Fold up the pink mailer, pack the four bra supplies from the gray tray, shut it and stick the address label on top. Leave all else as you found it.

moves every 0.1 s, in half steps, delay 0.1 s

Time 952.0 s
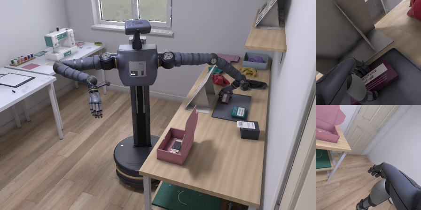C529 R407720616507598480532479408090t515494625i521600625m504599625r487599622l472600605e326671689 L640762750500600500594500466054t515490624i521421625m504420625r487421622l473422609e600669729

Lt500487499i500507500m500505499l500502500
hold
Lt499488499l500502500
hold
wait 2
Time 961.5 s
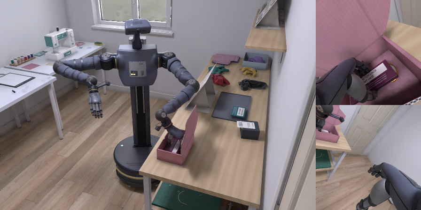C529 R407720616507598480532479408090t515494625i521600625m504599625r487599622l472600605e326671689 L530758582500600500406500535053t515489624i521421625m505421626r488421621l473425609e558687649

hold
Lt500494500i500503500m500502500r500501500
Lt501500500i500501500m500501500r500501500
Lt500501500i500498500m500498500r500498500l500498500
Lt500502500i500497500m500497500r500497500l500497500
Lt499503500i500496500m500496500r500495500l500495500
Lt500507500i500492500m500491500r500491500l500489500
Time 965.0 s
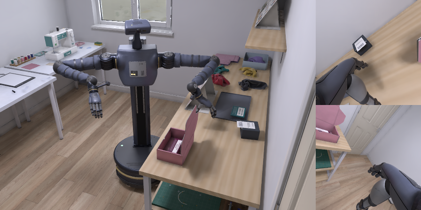C529 R407720616507598480532479408090t515494625i521600625m504599625r487599622l472600605e326671689 L586740646499600500403499523096t515514622i521396625m504391624r488391620l472394601e601670716

L617502541500490500500
L616504543500492500500e491488570
L611506554e487490571
L603508568498504499500e480486580
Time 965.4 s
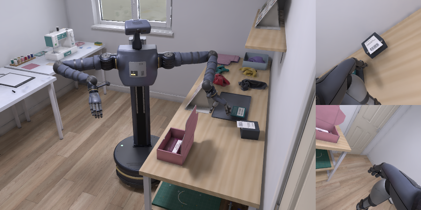C529 R407720616507598480532479408090t515494625i521600625m504599625r487599622l472600605e326671689 L612741655499600500402499518096t515514622i521396625m504391624r488391620l472394601e599666733

L595510579498510499500
L592512582499512498500
L592510584501514498500
L592510584500514500500
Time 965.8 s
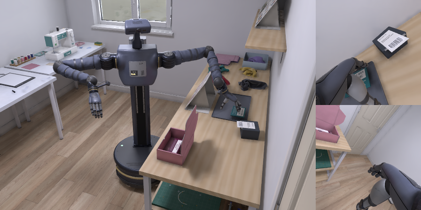C529 R407720616507598480532479408090t515494625i521600625m504599625r487599622l472600605e326670689 L636743675500600500404500527096t515514622i521396625m504391624r488391620l472394601e593661753

L585524578498512499500
L574544566499510498500e495502509
L551542545501508498500
L522520517
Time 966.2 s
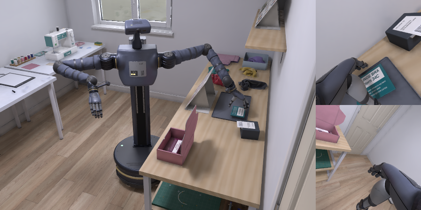C529 R407720616507598480532479408090t515494625i521600625m504599625r487599622l472600605e326671689 L652751689500600500406500534096t515514622i521396625m504391624r488391620l472394601e592660755

hold
hold
hold
L500500500
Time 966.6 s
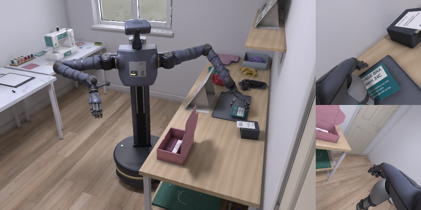C529 R407720616507598480532479408090t515494625i521600625m504599625r487599622l472600605e326671689 L652751690500600500406500535096t515514622i521395625m504391624r488391620l472394601e592660755

hold
L500502500
hold
L498500499
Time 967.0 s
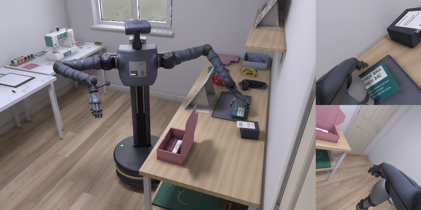C529 R407720616507598480532479408090t515494625i521600625m504599625r487599622l472600605e326671689 L652751690500600500406500535096t515514622i521395625m504391624r488391620l472394601e592660755

hold
hold
L502516509t500503498i501491496m500497498r500497498l500496497
L504532516500498500500
L503538511
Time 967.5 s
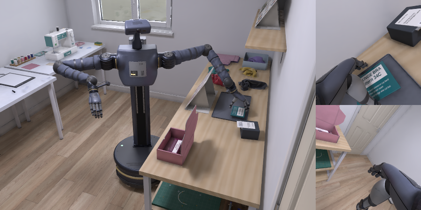C529 R407720616507598480532479408090t515494625i521600625m504599625r487599622l472600605e326671689 L653755691500600500406500534096t515516620i521392623m504389623r487389619l472393600e592661754

L501538502r500499500l499496497
L500530500
L500518500
L500508500
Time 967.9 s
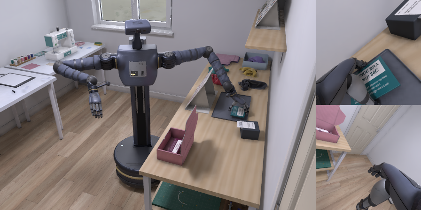C529 R407720616507598480532479408090t515494625i521600625m504599625r487599622l472600605e326671689 L653761692500600500406500534096t515517620i521391623m504389622r487388619l472392600e593663752

hold
Li500495497
Li500495496
Lt500497502i500507503m500503502r500505502l500507504
Lt500496503i500510504m500504503r500505503
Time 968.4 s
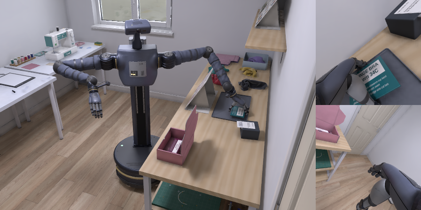C529 R407720616507598480532479408090t515494625i521600625m504599625r487599622l472600605e326671689 L653762692500600500406500534096t515517620i521388621m504389622r487388619l472392600e594663752

Li500507503r500505502
Lt500495502i500501500m500505501r500504501l500505503
Lt500498501m500506501r500505500l500506503
Li500498499r500506500
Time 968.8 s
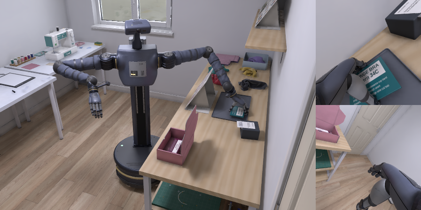C529 R407720616507598480532479408090t515494625i521600625m504599625r487599622l472600605e326671689 L653761692500600500406500534096t515515622i521395625m504394625r488394621l473403606e594663752

Lm500506500r500506500
Lr500506500l500504502
Lm500504500r500506500l500504501
Lm500505500r500501500l500504501
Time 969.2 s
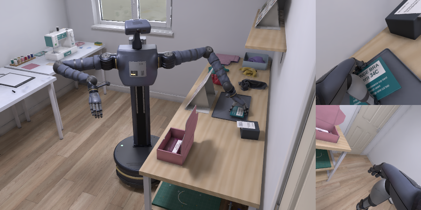C529 R407720616507598480532479408090t515494625i521600625m504599625r487599622l472600605e326671689 L653761692500600500406500534096t515516621i521396625m504401625r488401621l473409608e594663752

Lm500505500l500506500
Lt500494502i500501500m499500500r500502501l499500500
Lt500490503i500503501l499491497
Lt500485504i500505501m500502500
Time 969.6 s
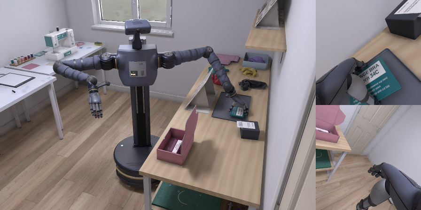C529 R407720616507598480532479408090t515494625i521600625m504599625r487599622l472600605e326671689 L653761692500600500406500534096t515516622i521397625m504402625r487402621l472409608e594663752

Lt500484504m500504500l500494498
Li500505501
hold
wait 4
L500492500
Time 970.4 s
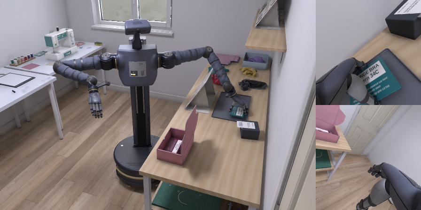C529 R407720616507598480532479408090t515494625i521600625m504599625r487599622l472600605e326671689 L653761692500600500406501534096t515515622i521398625m504402625r487401622l472403606e593663752

L500482500
L500468500
L500460500t499486504m501504500
L500472500
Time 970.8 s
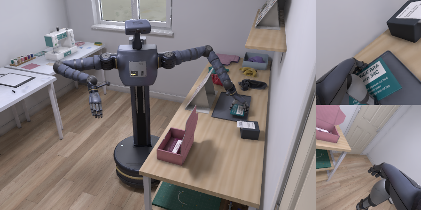C529 R407720616507598480532479408090t515494625i521600625m504599625r487599622l472600605e326671689 L653756692500600500406500534096t515515622i521398625m504402625r487401622l472403606e593661753

hold
L500500500
hold
L498492499
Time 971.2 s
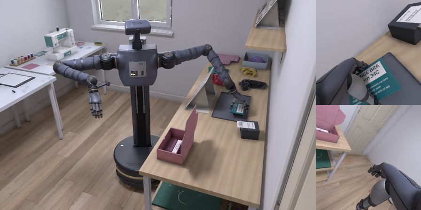C529 R407720616507598480532479408090t515494625i521600625m504599625r487599622l472600605e326671689 L653754692500600500406500534096t515516622i521398625m504402625r487402622l472403606e592660755

L492456493e491490516
L482422484499498502500e483482528
L457432462501494504500
L432462440503492505500
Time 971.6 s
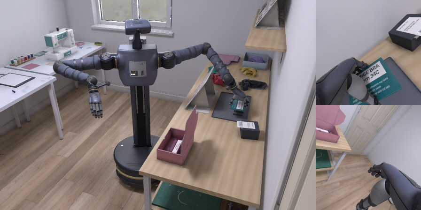C529 R407720616507598480532479408090t515494625i521600625m504599625r487599622l472600605e326671688 L648742688499600500405499532096t515516622i521398625m504402625r487402622l472403606e590657758

L421484428503490505500
L422490426502490507500
L421490428502490507500
L419490430500490506500
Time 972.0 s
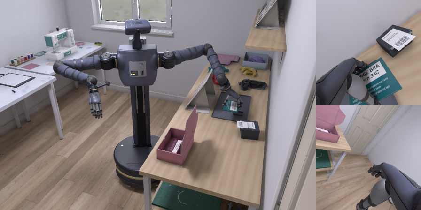C529 R407720615507598480532479408090t515494625i521600625m504599625r487599622l472600605e326671689 L633739674495600501403495525096t515516622i521398625m504402625r487402622l472403606e592658754

L418490432500492506500
L415492435501494504500
L410494446
L402496456
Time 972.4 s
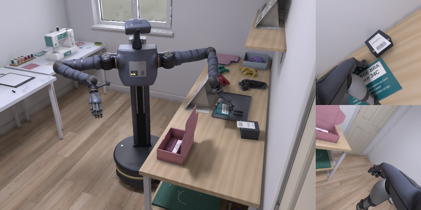C529 R407720616507598480532479408090t515494625i521600625m504599625r487599622l472600605e326671689 L614737659492600501402492519096t515516622i521398625m504402625r487402622l472403606e597661742

L397498467501504498500
L395500473499508498500t500485504i499503501
L395500473499508498500
L395500473499508496500
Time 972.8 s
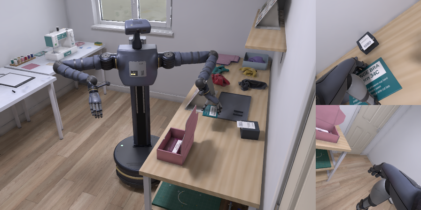C529 R407720616507598480532479408090t515494625i521600625m504599625r487599622l472600605e326671689 L591737652494600501403494523096t515515622i521398625m504402625r487401622l472403606e600665731

L395500473499508496500
L395500473501508498500
L395498473501508498500e490528395
L395498473499508496500e480526385
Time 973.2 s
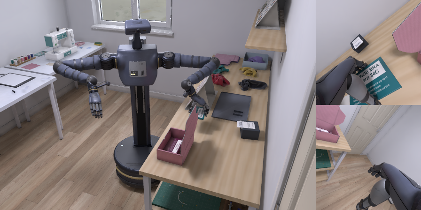C529 R407720616507598480532479408090t515494625i521600625m504599625r487599622l472600605e326671689 L568737646497600501404497528096t515514622i520397625m504402625r487401621l472403606e600671713

L397498467499508496500e469528380
L401502462501506498500
L420504440501504498500
L441506420500504500500
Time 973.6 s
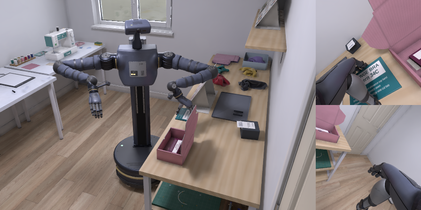C529 R407720616507598480532479408090t515494625i521600625m504599625r487599622l472600605e326671688 L544737636500600500406500533096t515514622i520397625m504402625r487401621l472403606e590679681

L460506404t499488503i501505501
L470506397e453504434
L475506394e452498438
L477506395e447500440
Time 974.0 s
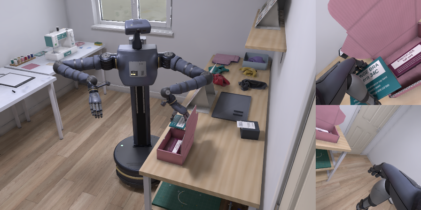C529 R407720616507598480532479408090t515494625i521600625m504599625r487599622l472600605e326671688 L537739616500600501406500534096t515514622i521399625m505401625r487401621l472403606e582681668

L477506395e444502443
L477506395e443500447
L480506394
L481506402
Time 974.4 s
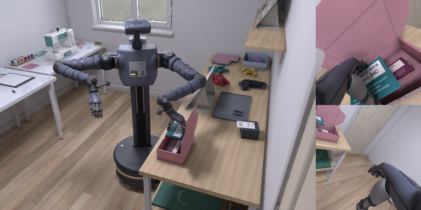C529 R407720616507598480532479408090t515494625i521600625m504599625r487599622l472600605e326671689 L531740590500600501406499534096t515513623i521399625m505401625r487400621l472403606e566681653

L489502440
L498498480
L502498499
hold
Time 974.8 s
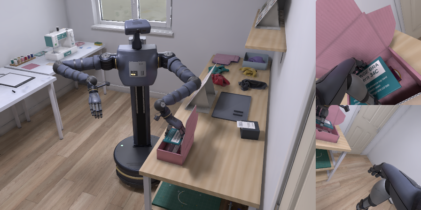C529 R407720616507598480532479408090t515494625i521600625m504599625r487599622l472600605e326671689 L529741582500600500406500534096t515513623i521399625m505401625r487400621l472403606e561681649

L502500501498500499500
Lt498489503i500502501m500506501
L500514500
L502540501
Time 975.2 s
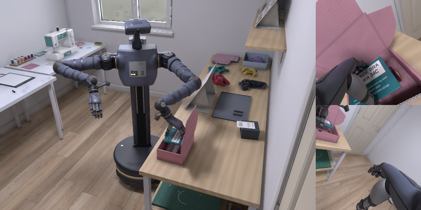C529 R407720616507598480532479408090t515494625i521600625m504599625r487599622l472600605e326671689 L529742582500600500406500534096t515514622i521397625m505401626r487400621l472403606e561682649

L504558499
L505562497e491526502
L502550499e492518500
L502530501e496510501
